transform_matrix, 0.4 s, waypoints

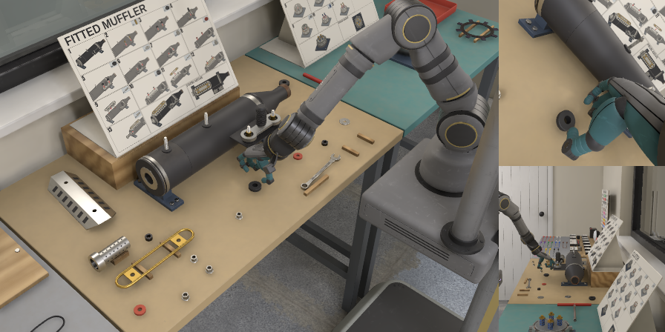R 408 286 858, 0 0 -100, 100 -1 0, 28, tips 13 11 91, 13 67 92, 5 36 63. Base. Camera -304 1087 1828, 51 -56 -66, -74 -67 0
matrix: 0.005 1.000 -0.003 0.408 1.000 -0.005 0.004 0.286 0.004 -0.003 -1.000 0.858; gripper: 0.028; thumb: 0.013 0.011 0.091; index: 0.013 0.067 0.092; middle: 0.005 0.036 0.063
base: 0.000 0.000 0.000

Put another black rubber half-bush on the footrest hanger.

matrix: 0.005 1.000 -0.004 0.409 1.000 -0.005 0.005 0.285 0.004 -0.004 -1.000 0.822; middle: 0.005 0.037 0.063
